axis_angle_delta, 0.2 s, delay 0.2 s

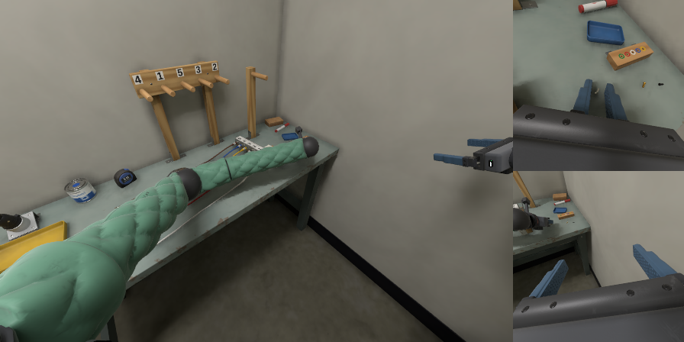R 661 -532 264, 85 27 -46, 40 -89 22, 110. L 976 -114 27, 80 11 -59, 14 -99 0, 22. Camera 146 3 576, 75 8 -65, 11 -99 -1

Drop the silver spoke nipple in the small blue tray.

right position: 0.0 0.0 0.0; rotation: -0.65 -0.76 0.00 0.1
left position: 0.5 -0.1 -0.9; rotation: 0.24 -0.97 0.01 0.5
